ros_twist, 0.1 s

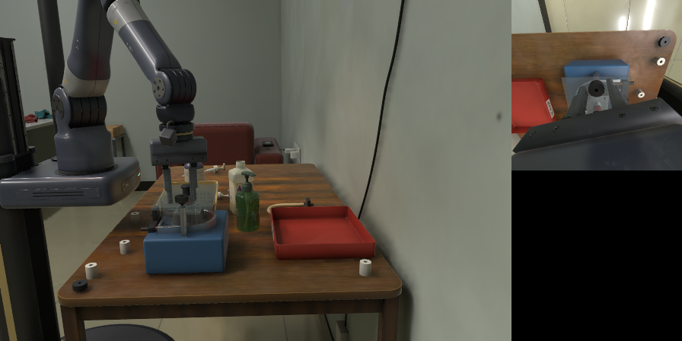R 363 -282 174, 0 0 -100, -97 -26 0, 38. Base. Camera 505 -1097 414, 2 97 -23, 100 -2 -2

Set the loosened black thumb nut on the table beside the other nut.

twist: {linear: {x: 0.000, y: 0.000, z: 0.000}, angular: {x: 0.00, y: 0.00, z: -1.15}}
gripper: {position: 0.038}
cmd_vel: {linear: {x: 0.000, y: 0.000}, angular: {z: 0.00}}
